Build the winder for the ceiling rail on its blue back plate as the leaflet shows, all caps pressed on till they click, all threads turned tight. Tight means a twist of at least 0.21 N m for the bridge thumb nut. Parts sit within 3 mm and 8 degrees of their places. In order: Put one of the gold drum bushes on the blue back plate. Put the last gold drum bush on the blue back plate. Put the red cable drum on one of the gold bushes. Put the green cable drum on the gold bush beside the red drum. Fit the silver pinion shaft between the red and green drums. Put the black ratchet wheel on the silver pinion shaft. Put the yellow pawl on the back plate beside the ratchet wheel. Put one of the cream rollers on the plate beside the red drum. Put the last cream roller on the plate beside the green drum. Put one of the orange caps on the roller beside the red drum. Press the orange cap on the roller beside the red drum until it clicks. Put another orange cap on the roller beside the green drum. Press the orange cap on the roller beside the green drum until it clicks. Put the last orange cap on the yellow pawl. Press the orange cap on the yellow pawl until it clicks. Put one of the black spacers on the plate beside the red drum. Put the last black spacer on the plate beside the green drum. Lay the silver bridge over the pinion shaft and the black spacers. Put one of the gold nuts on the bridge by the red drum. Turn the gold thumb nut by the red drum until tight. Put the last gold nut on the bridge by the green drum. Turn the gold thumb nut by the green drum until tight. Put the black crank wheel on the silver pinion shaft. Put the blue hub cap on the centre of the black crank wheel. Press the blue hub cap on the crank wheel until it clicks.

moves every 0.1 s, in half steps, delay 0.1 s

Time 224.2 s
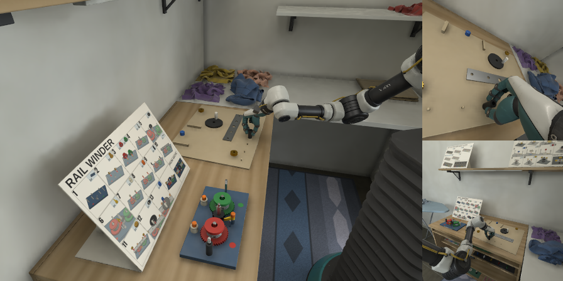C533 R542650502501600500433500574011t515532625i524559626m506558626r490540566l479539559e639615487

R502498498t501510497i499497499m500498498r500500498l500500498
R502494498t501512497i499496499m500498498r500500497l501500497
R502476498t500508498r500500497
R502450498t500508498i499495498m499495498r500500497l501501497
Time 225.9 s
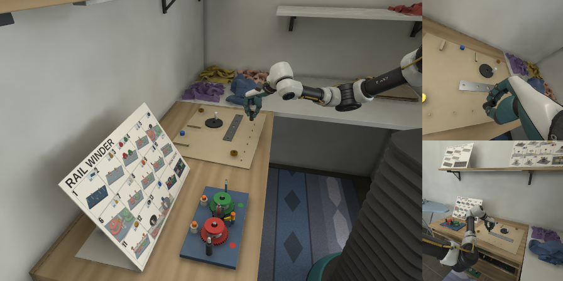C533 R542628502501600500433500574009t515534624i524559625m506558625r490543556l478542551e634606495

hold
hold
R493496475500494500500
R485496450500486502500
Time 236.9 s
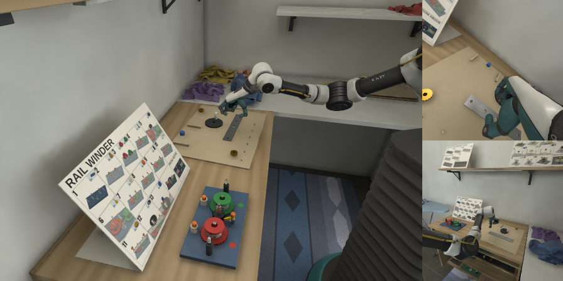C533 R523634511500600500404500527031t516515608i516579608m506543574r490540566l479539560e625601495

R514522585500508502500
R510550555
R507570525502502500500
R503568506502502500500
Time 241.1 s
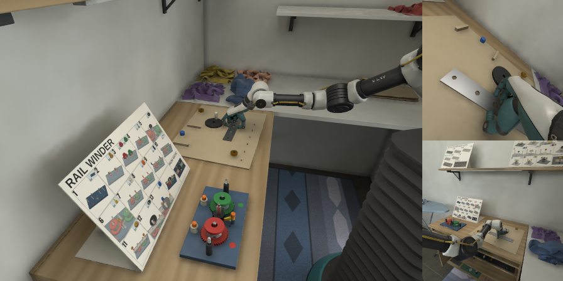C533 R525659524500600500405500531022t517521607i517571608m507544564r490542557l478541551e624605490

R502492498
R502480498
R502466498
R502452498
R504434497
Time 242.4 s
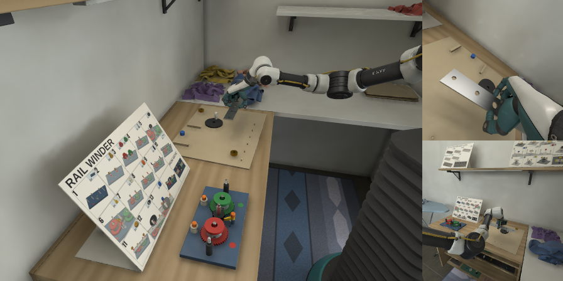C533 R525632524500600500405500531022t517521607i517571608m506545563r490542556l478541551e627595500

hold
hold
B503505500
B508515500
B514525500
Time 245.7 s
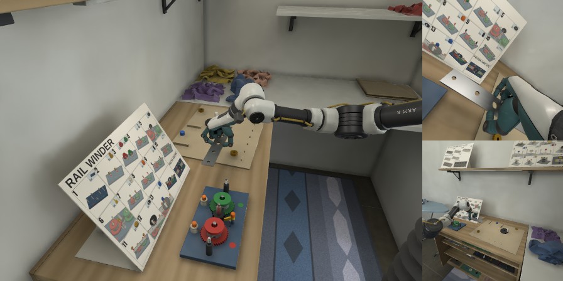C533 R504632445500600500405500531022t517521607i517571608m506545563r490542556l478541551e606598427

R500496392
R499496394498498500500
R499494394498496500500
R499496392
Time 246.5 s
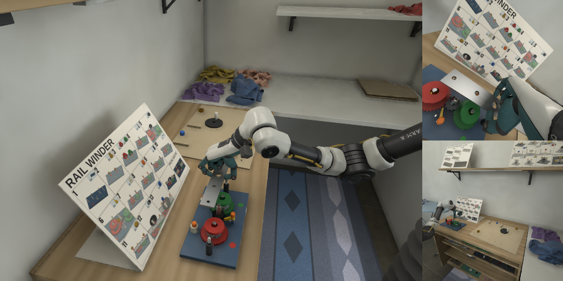C533 R503632398499600499404500526022t517521607i517571608m506545563r490542556l478541551e599618392

R501512414500498502500
R502522443
R501526471498498500500
R502518491
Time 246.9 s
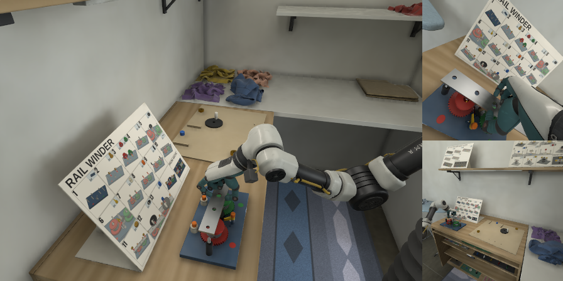C533 R502636383499600500403499525022t517521607i517571608m506545563r490542556l478541551e599622379

hold
hold
hold
R502502498500498500500
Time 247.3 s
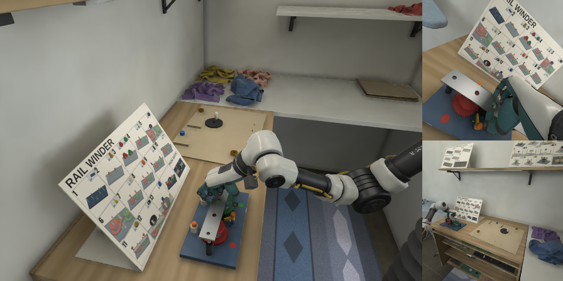C533 R503638382499600498403500524022t517521607i517571608m506545563r490542556l478541551e600622379

R500508498500496498500
R500506500
R502498500500498500500
hold
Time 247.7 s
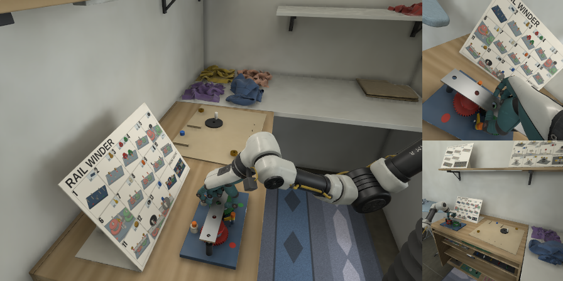C533 R502640382500600498403501523022t517521607i517571608m506545563r490542556l478541551e600622380

hold
R502496498
R502500498
R502504498498500500500
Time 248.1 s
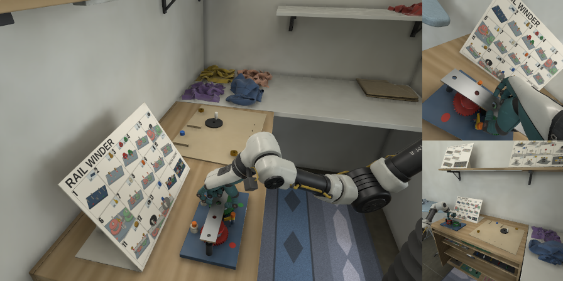C533 R502640382500600498402500522022t517521607i517571608m506545563r490542556l478541551e600622380

R504506499
R502506500500500500500
R502508500
hold
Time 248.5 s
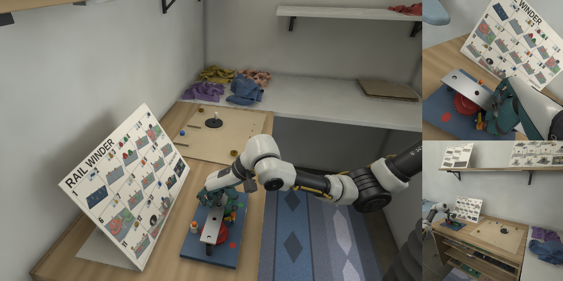C533 R502642382500600497402501522022t517521607i517571608m506545563r490542556l478541551e601623380

hold
hold
R504502497
R504510497
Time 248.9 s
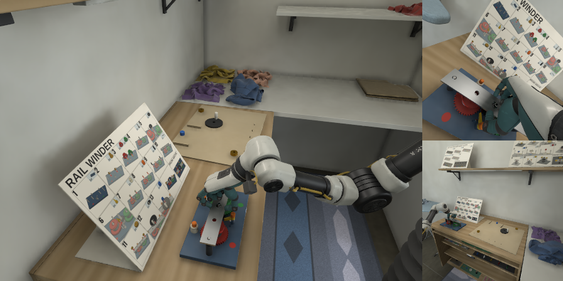C533 R502643382500600498402501522022t517521607i517571608m506545563r490542556l478541551e601623380

R502514498
R502510500
R502506500
hold
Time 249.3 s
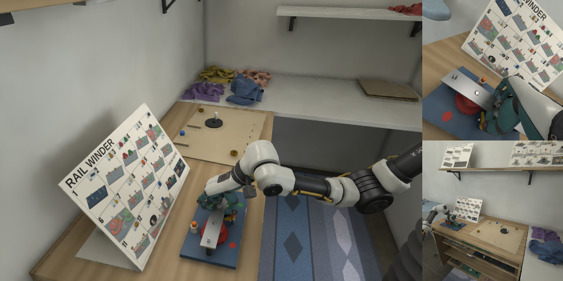C533 R502646382500600498402501522022t517521607i517571608m506545563r490542556l478541551e602624380

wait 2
Rt500503499i501496499
Rt500500499i500499500
Rt500498500i500502500
Rt499495500i499505500
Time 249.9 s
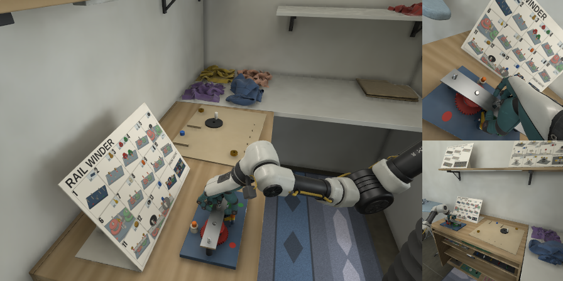C533 R502646382500600498402501522022t517521607i517571608m506545563r490542556l478541551e602624380

Rt499494501i499508500m500500502r500499502l500499501
Rm500499506r500497503l501497503
Rt499499500r500499506l501498505
Rm500500510r500499504
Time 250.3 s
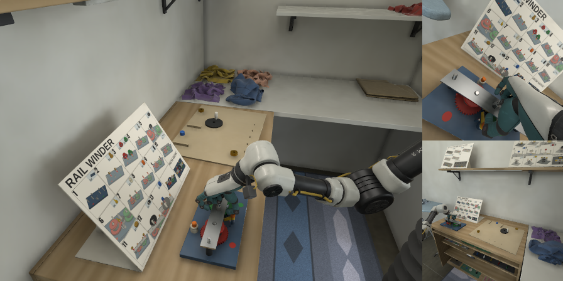C533 R502646382500600498402501522031t516515608i516578608m506544565r490541558l478540552e602623380

R504492497m500501509r500500503l500500502
R504480497502500500500m500502509r500500502l500500502
R502462498m500501508r500500502
R502442498502500500500m500500502r500500502l500500502
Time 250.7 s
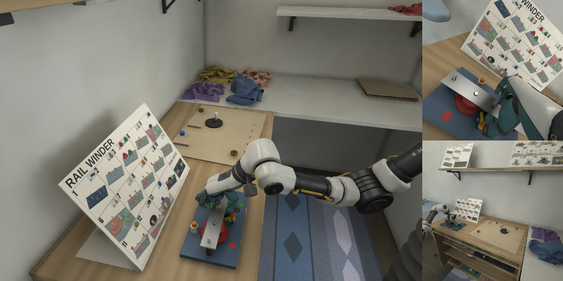C533 R503643382500600498403500522031t516515607i516579608m506545576r490540563l478539557e601623380

R502438498t500501500i500498500m500499498r500500503l500500502
R504450497502500502500t500504500i500496499m500499496r500500501l501500501
R504468497t500501500i500499500r500500501l501500501
R502484498502500500500t500504499i500497499m500500497r500500499l500500499
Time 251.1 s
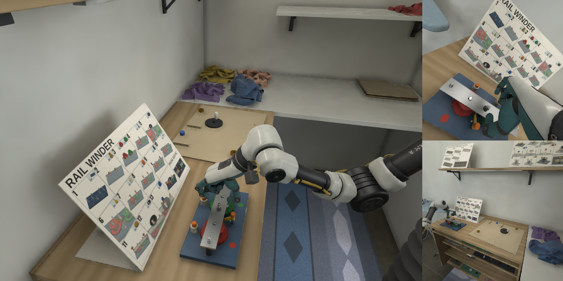C533 R503633382500600499403500522029t516517607i516577608m506544575r490540566l479539559e598621380

Rt500500499i500500499m500500499r500500501l500500501
Ri500500499m500500501
Ri500501501m500500501r500500501
Rt500499501i500501503m500500501
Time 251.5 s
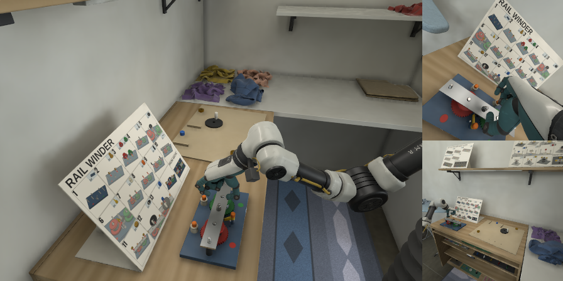C533 R502632382500600500403500522027t516518606i516576607m506544574r490540566l479539560e597621379

Rt502495508i500507510m499501511
Rt502487515i501520515m498510532
Rt499478515i505526512m499539546
Rt499477508i507519505m501559536
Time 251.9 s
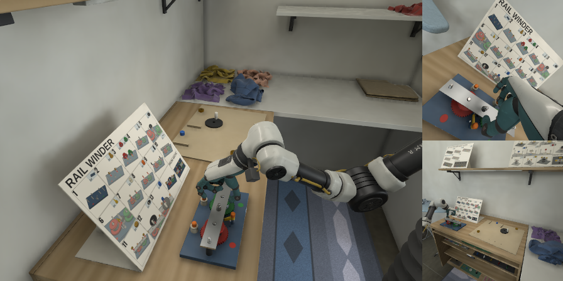C533 R502632382500600500403500522058t517504622i518598623m504556610r490540566l479539560e597621379

Ri506507501m502549515
Rt499494500
Rt499497499i501500500m500508499
Rm500503500
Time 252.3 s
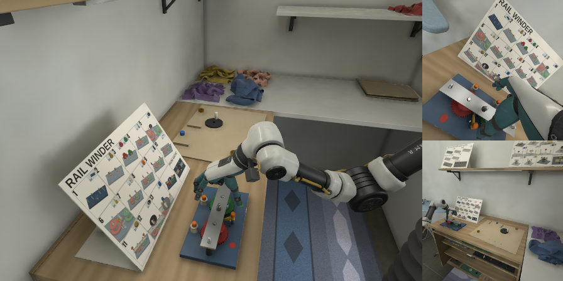C533 R502632382500600500403500522096t516489624i523605624m506604625r490540566l479539560e597621379

hold
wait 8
R508496521500508500500t499513501i500487501m500491500
R513496548500516500500t499517501i500484501m500488500
R518496578500526500500t500515501i500486501m500488500
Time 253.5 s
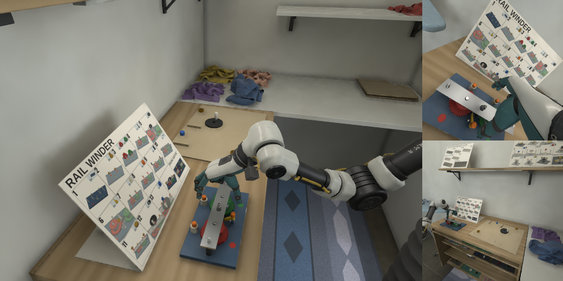C533 R503632385500600500403500526089t515495624i523597625m506601625r490540566l479539560e597621380

R522496598500534500500t500513500i500487500m500488500
R526496609500538500500t500513500i500488500m500488500
R526496609500540500500t500511500i500490500m500488500
R526496609500540500500t500504500m500489500
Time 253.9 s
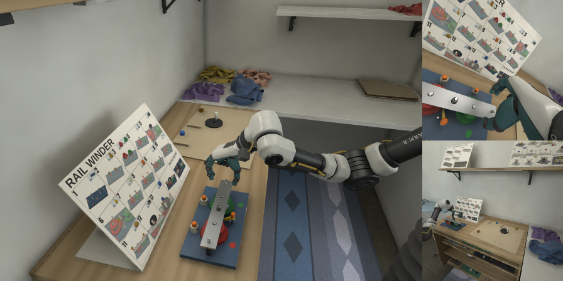C533 R508632409500600500415500552051t515515624i523578625m506583625r490540566l479539560e602617400

R526496609500538500500t500502500m500495500
R526496609502538500500t500499500m501500500
R526496609502540500500t500505500i500497500m500499500r500500499l500500499
R526496609500540500500t500502500i500499500m500498500r500500499l501500500
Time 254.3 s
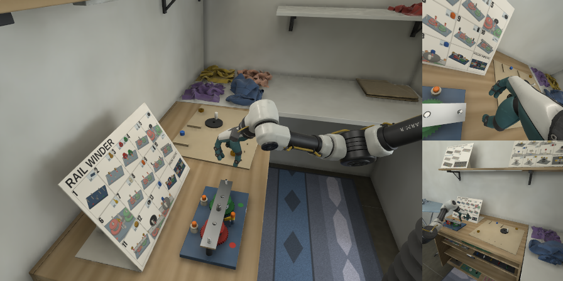C533 R512632430500600500430500571046t515516624i523576626m507579625r490540566l479539560e606611413

R527494611500538500500t500504500i500498500m500497500
R527496611502538500500t500499500i500501500m500499500r500500501l500500501
R526496607502538500500
R522504598500536502500
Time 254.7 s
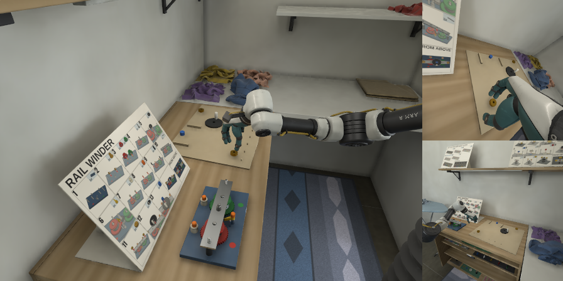C533 R518632453500600500453500588042t515519624i523575626m506576625r490540566l479539560e609602425

R520514584500530502500
R514544552502520500500l500500499
R508566523
R505568503502502500500
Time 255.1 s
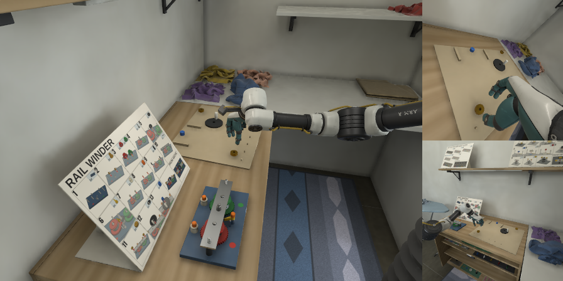C533 R521641469500600499470500595043t515518624i523575626m506576625r490540567l478539560e608601426

R502550500
R502526498
hold
hold
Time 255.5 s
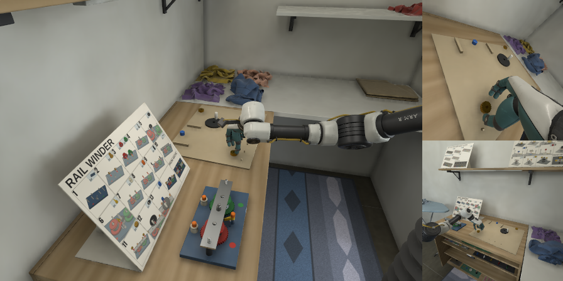C533 R521648469500600500470500595043t515518624i523575626m506576625r490540567l478539559e607603423

R502496498
R502498498t500504500i500496500m500496500
R504508497500502500500t500506499i500497499m500498499r500500499
R506518497t500503500i500497500m500497500
R503522495t501506499i500497499m500497499
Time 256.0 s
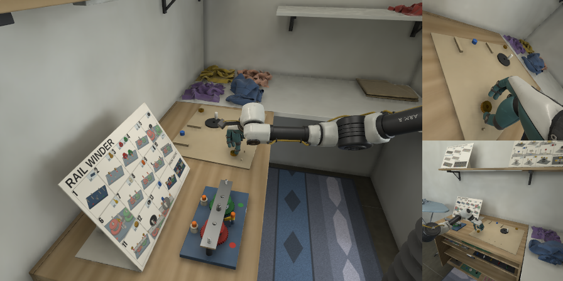C533 R521651469500600500471500596036t515522624i523572625m506573625r490540566l478539559e607604422

R501520496t500500501i500499500m500499500
R502510498t500506499i500497500m500498500
Rt500498501i500501501m500500501
Rt500497500
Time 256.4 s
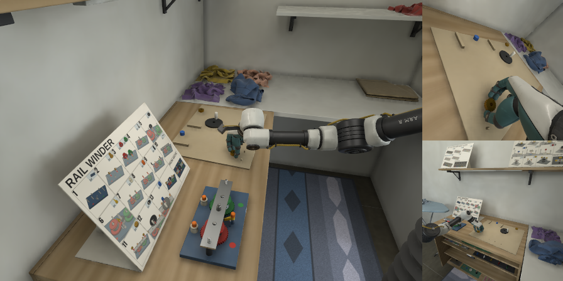C533 R521654469500600500471500596030t515525624i523570625m506571625r490540566l478539559e607606420

Rt500503500i500495500m500496500
Rt500505500m500495500
Ri500494500m500495500
Rt500499500m500495500
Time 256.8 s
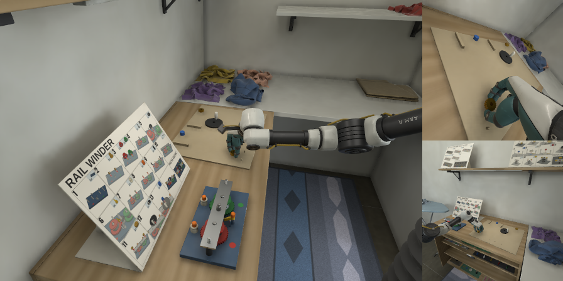C533 R521654469500600500471500596026t515526625i524566626m506568625r490540566l478539559e607606420

Rt500504499i500498499m500499499
Rt501512497i499495498m500496498r500500498l501501499
Rt502520494i499492497m500494497r500500497l501500497
Rt502521494i499491497m500491497r500500497l501500497
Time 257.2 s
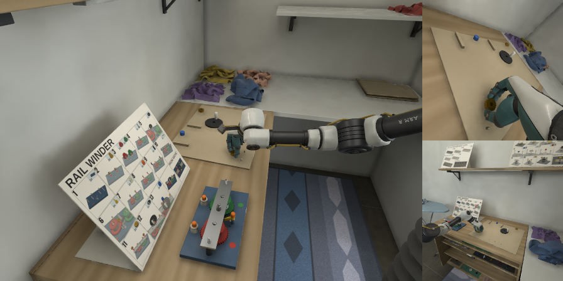C533 R521654469500600500471500596023t515528624i524565625m506566625r490540564l479539558e607606420

R502492498t502519494i499490497r500500497
R502474498m499491497r500500497l501500498
R502450500r500500497l500500498
R504420501r500500497l500500498
